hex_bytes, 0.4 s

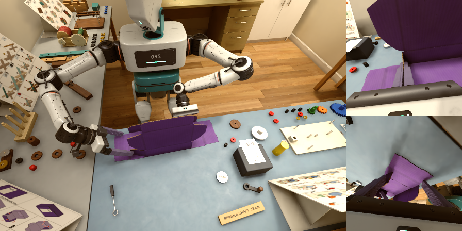R -225 735 370, 62 76 22, -52 18 83, 128. L 89 738 395, 18 49 -86, -98 0 -21, 2. Base. Camera 771, 1 81 59, 100 -1 0

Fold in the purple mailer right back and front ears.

6CC8E58D26E47BA6AC000800800800800800800FF4800800800
